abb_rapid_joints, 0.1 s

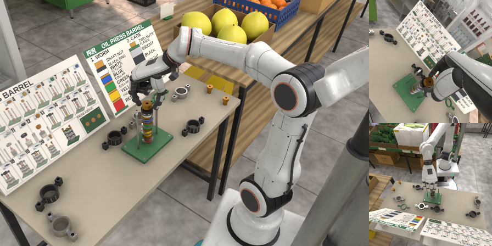R joints 31 -6 113 16 56 -72, 537 -169 209, 0 -1 -100, 99 17 0, 23, tips 21 35 177, 21 98 178, 9 61 105, -14 57 94, -30 56 84. Torso joints 406. Base. Camera 73 635 959, 27 -69 -67, -91 -41 6
MoveAbsJ [31.0,-5.9,112.8,16.5,55.5,-71.8], vmax, fine, tool0;
g_MoveTo 23.3;
Set_thumb [21.2,35.0,176.9];
Set_index [21.4,97.9,178.3];
Set_middle [9.2,61.4,105.2];
Set_ring [-13.7,57.4,94.2];
Set_little [-29.9,55.6,84.4];
Set_torso [406.0];
Set_base [0.0,0.0,0.0];

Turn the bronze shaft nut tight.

MoveAbsJ [33.9,-0.2,107.0,18.6,69.0,-94.7], vmax, fine, tool0;
g_MoveTo 23.2;
Set_thumb [21.1,35.2,176.9];
Set_index [21.2,97.6,178.3];
Set_middle [9.2,61.6,105.2];
Set_little [-30.1,55.7,84.2];
Set_base [0.2,0.0,0.0];
